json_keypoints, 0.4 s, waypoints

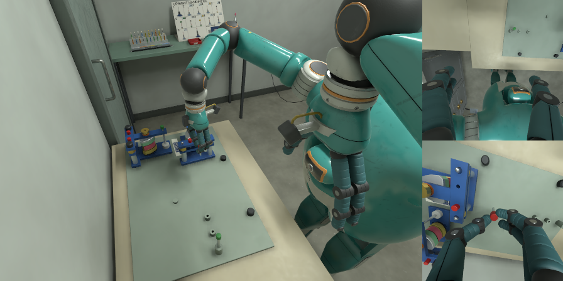R 439 -252 160, 1 0 -100, -30 95 0, 8, tips 0 -10 145, 12 13 145, -12 18 146. L 343 146 405, 0 0 -100, 0 -100 0, 126, tips 0 75 145, 12 -74 147, -12 -74 147. Base. Camera 565 336 707, -21 -72 -66, -95 30 -2
{"right": {"points": [438.2, -252.6, 280.2, 443.1, -265.7, 160.2, 434.5, -238.6, 160.3], "thumb": [0.0, -10.2, 144.6], "index": [11.5, 13.1, 145.1], "middle": [-11.5, 17.6, 146.2]}, "left": {"points": [342.7, 146.3, 525.3, 342.8, 72.8, 405.5, 342.6, 218.9, 405.0], "thumb": [0.0, 75.1, 145.4], "index": [11.5, -74.0, 146.6], "middle": [-11.5, -74.0, 146.5]}, "base": [0.0, 0.0, 0.000]}

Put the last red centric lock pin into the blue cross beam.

{"right": {"points": [431.5, -306.8, 294.7, 439.2, -313.7, 174.7, 424.9, -299.7, 174.7], "thumb": [0.0, -5.5, 142.5], "index": [11.5, 4.9, 142.0], "middle": [-11.5, 18.3, 146.2]}, "left": {"points": [342.2, 146.1, 525.9, 342.4, 72.8, 406.1, 342.2, 218.9, 405.8]}, "base": [-0.1, 0.0, 0.000]}
